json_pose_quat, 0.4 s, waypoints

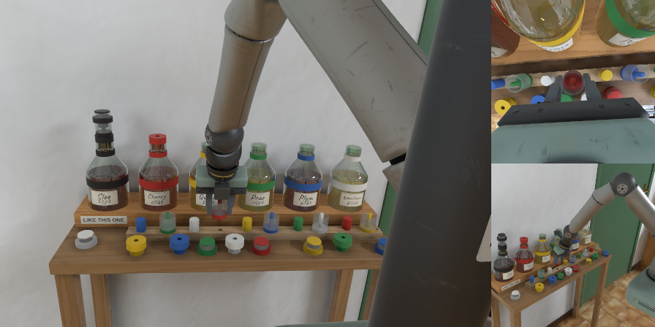R 560 212 819, 34 -1 -94, -3 -100 0, 37. Base. Camera -205 273 1228, 92 -14 -35, -13 -99 6
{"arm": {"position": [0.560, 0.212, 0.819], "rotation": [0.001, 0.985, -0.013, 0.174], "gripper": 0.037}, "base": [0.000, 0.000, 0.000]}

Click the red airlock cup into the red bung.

{"arm": {"position": [0.586, 0.281, 0.951], "rotation": [0.002, 0.985, -0.013, 0.173], "gripper": 0.029}}
